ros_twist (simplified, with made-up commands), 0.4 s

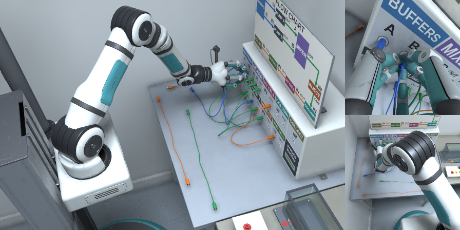R 723 275 164, 96 -7 -28, -15 -94 -30, 7, tips 0 -12 143, 12 -4 143, 6 9 142, -6 9 142, -11 -4 143. Camera 163 -771 1170, 16 68 -72, 94 -33 -10

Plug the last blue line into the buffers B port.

twist: {linear: {x: 0.009, y: 0.000, z: -0.002}, angular: {x: -0.01, y: -0.21, z: 0.02}}
gripper: {position: 0.022}
thumb: {thumb_x: 0.000, thumb_y: 0.023, thumb_z: -0.020}
index: {index_x: -0.026, index_y: 0.010, index_z: -0.034}
middle: {middle_x: -0.018, middle_y: -0.022, middle_z: -0.034}
ring: {ring_x: 0.018, ring_y: -0.023, ring_z: -0.034}
little: {little_x: 0.029, little_y: 0.009, little_z: -0.037}
